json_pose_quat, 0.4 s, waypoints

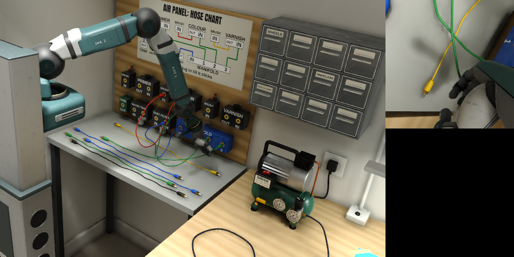R 535 -383 88, 13 -81 -57, 60 52 -60, 11, tips 18 28 106, 18 66 108, 6 44 74. Camera -746 -1068 897, 77 47 -43, 56 -82 10
{"arm": {"position": [0.535, -0.383, 0.088], "rotation": [0.201, 0.254, 0.849, -0.416], "gripper": 0.011, "thumb": [0.018, 0.028, 0.106], "index": [0.018, 0.066, 0.108], "middle": [0.006, 0.044, 0.074]}}

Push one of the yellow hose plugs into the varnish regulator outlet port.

{"arm": {"position": [0.529, -0.390, 0.078], "rotation": [0.204, 0.453, 0.792, -0.353], "gripper": 0.012, "thumb": [0.018, 0.029, 0.106], "index": [0.017, 0.065, 0.108]}}
